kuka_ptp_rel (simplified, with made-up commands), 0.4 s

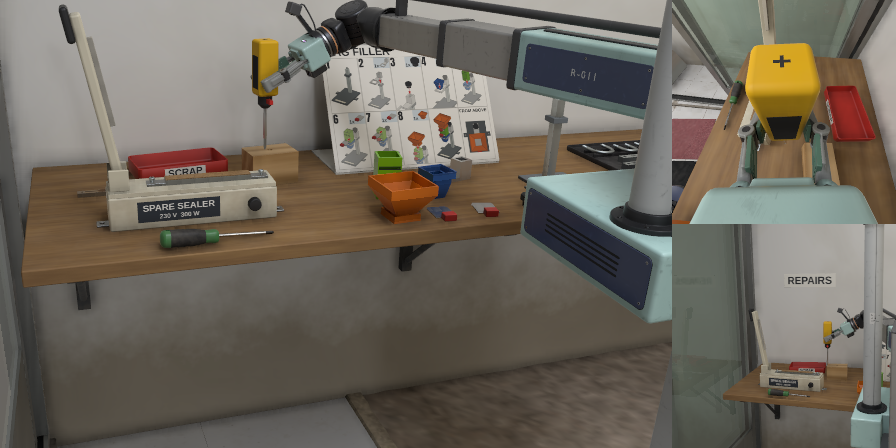R joints -21 91 145 145 62 -80 96, 719 466 997, -14 87 -46, 99 16 0, 41. Torso joints 605. Base. Camera -733 817 1296, 88 -31 -37, -32 -95 3

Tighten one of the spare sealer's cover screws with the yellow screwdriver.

PTP_REL {A1 -4.10, A2 -0.19, A3 -24.6, A4 -24.7, A5 -0.91, A6 3.15, A7 1.95}
GRIP(31.6)
